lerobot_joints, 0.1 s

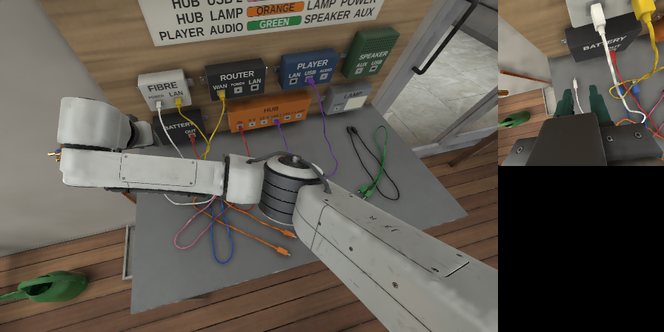R joints -7 57 -70 78 21 -93 76, 918 361 178, 54 -4 -84, -6 -100 0, 29. Torso joints 494. Base. Head -14 57. Camera 510 178 602, 53 -13 -84, -24 -97 0
{"j1.pos": -7.5, "j2.pos": 56.5, "j3.pos": -69.9, "j4.pos": 78.1, "j5.pos": 20.5, "j6.pos": -92.9, "j7.pos": 76.2, "grip.pos": 31, "t1.pos": 494.0, "forward.pos": 0.0, "left.pos": 0.0, "turn_left.pos": 0.0, "pan.pos": -14.0, "tilt.pos": 57.0}

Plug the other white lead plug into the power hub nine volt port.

{"j1.pos": -12.5, "j2.pos": 57.1, "j3.pos": -70.8, "j4.pos": 64.7, "j5.pos": 20.7, "j6.pos": -83.1, "j7.pos": 77.6, "grip.pos": 31, "t1.pos": 494.4, "forward.pos": -0.1, "left.pos": 0.0, "turn_left.pos": 0.0, "pan.pos": -14.0, "tilt.pos": 57.0}
